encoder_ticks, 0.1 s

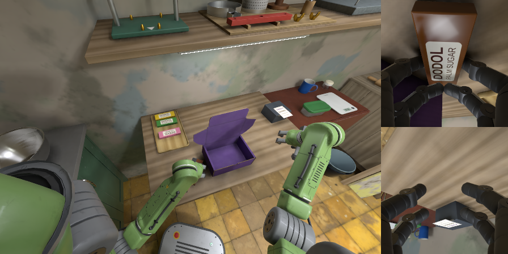R joints 20 -15 69 67 39 -109 -62, 580 -364 126, 52 -11 -85, 22 98 0, 43, tips 18 -30 147, 18 29 147, -18 29 147, -18 -30 147. L joints -32 -32 34 116 23 -109 -34, 406 52 24, 50 -7 -86, 14 99 0, 40, tips 18 26 147, 18 -30 146, -18 -8 141, -18 7 141. Torso joints 715. Base. Camera 107 15 697, 63 13 -77, 20 -98 0
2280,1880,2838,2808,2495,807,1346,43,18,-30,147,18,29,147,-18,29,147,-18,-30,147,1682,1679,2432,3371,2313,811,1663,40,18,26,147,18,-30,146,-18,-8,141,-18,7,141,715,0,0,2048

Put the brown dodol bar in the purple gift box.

2280,1881,2838,2808,2495,807,1346,44,18,-30,147,18,30,147,-18,30,147,-18,-29,147,1679,1676,2441,3374,2318,794,1669,26,18,12,143,18,-9,141,-18,-7,140,-18,6,141,715,0,0,2048
